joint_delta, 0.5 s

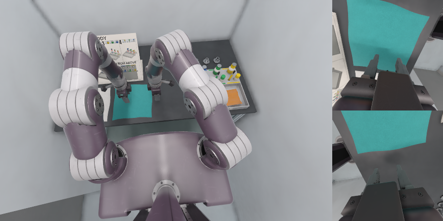R joints -27 57 7 91 -1 25 -62, 449 6 92, 0 -1 -100, 100 0 0, 49. L joints 0 44 26 91 2 19 -93, 452 187 90, -1 -1 -100, -100 0 1, 49. Torso joints 801. Base. Head -6 66. Camera 3 -5 854, 40 -4 -91, -10 -100 0

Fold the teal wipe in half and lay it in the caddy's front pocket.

R438619463343510572553500 L591580485419485514424500 B500500500
